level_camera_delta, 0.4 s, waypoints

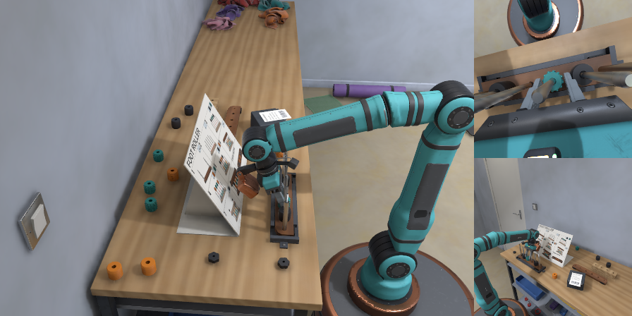R 149 916 1059, 41 91 -3, -8 0 -100, 44. Base. Camera 1824, 0 58 81, 100 0 0

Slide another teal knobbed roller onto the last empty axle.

R508382516500496501500 B500500500
